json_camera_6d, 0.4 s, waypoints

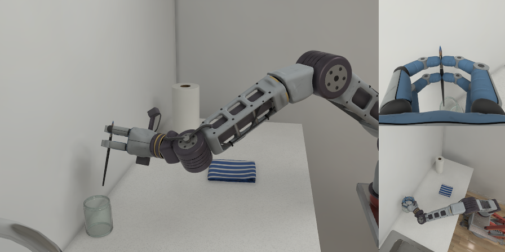R -207 29 1069, -86 -11 50, 48 17 86, 0, tips 18 -9 130, 18 7 130, -18 8 130, -18 -9 130. Camera 1540, -1 -94 -34
{"arm": {"position": [-0.207, 0.029, 1.069], "rotation": [0.182, -0.979, 0.088, 0.477, 0.166, 0.863], "gripper": 0.000, "thumb": [0.018, -0.009, 0.130], "index": [0.018, 0.007, 0.130], "middle": [-0.018, 0.008, 0.130], "ring": [-0.018, -0.009, 0.130]}}

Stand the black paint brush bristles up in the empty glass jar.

{"arm": {"position": [-0.230, 0.044, 1.057], "rotation": [0.108, -0.993, -0.036, 0.356, 0.005, 0.935], "gripper": 0.000, "thumb": [0.018, -0.008, 0.129], "index": [0.018, 0.004, 0.129], "middle": [-0.018, 0.004, 0.127], "ring": [-0.018, -0.003, 0.126]}}
